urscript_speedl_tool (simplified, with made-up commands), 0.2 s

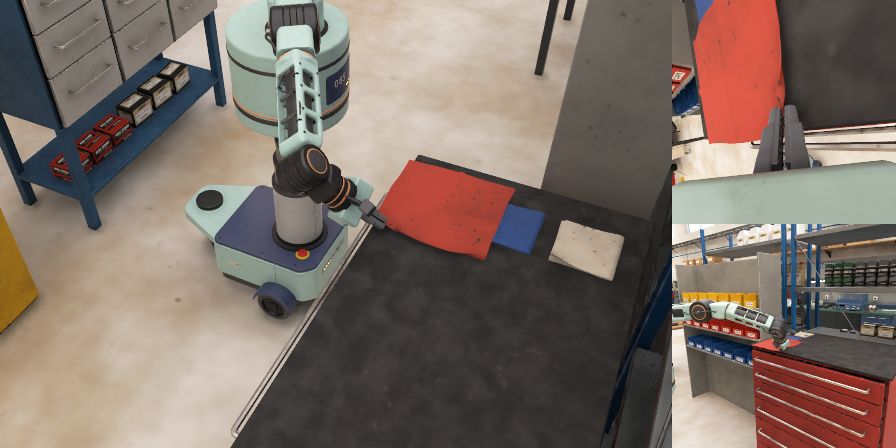R 93 1011 1032, 70 71 8, -41 48 -77, 3. Camera 2025, -1 70 72, 100 1 0

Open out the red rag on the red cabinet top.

speedl(in_tool([0.003, -0.001, -0.021, 0.00, 0.00, 0.00]), a=5)
rq_move(216)
